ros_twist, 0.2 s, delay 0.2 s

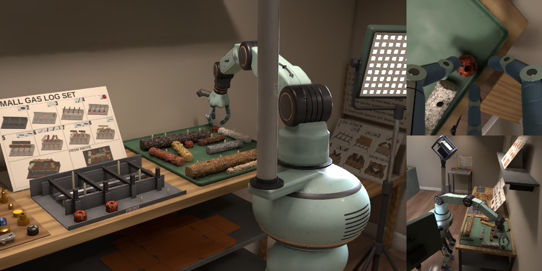R 705 -302 58, 29 -12 -95, 10 -98 16, 42, tips 0 -29 147, 25 15 147, -25 15 146. Base. Camera -848 1095 636, 73 -62 -30, -64 -77 3

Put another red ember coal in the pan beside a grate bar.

twist: {linear: {x: -0.011, y: -0.001, z: -0.033}, angular: {x: 0.00, y: 0.00, z: 0.00}}
gripper: {position: 0.044}
thumb: {thumb_x: 0.000, thumb_y: -0.005, thumb_z: 0.000}
index: {index_x: 0.006, index_y: 0.005, index_z: 0.000}
middle: {middle_x: -0.005, middle_y: -0.001, middle_z: 0.005}
cmd_vel: {linear: {x: 0.000, y: 0.000}, angular: {z: 0.00}}
